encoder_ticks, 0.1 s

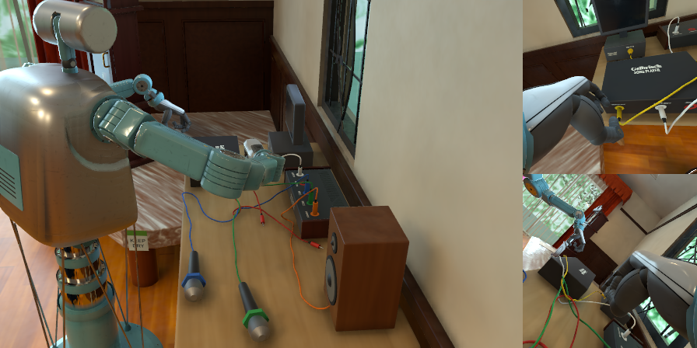R joints 48 82 -64 108 -4 30 71, 463 -265 174, 35 54 -76, 41 64 65, 0, tips 21 44 80, 18 46 124, 6 44 74. L joints 51 43 -43 97 66 -66 31, 536 179 113, -20 -37 -91, -96 24 12, 14, tips 17 -27 107, 17 -68 108, 7 -43 74. Torso joints 303. Base. Camera -547 -1258 862, 65 61 -46, 68 -73 1
2592,2981,1318,3272,2002,2392,2859,0,21,44,80,18,46,124,6,44,74,2629,2540,1555,3151,2795,1294,2402,14,17,-27,107,17,-68,108,7,-43,74,303,0,0,2048

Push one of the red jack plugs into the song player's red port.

2594,2982,1317,3273,2001,2391,2863,0,21,44,81,17,48,124,6,44,74,2621,2530,1559,3149,2844,1350,2245,14,17,-26,107,18,-68,108,7,-43,74,303,0,0,2048
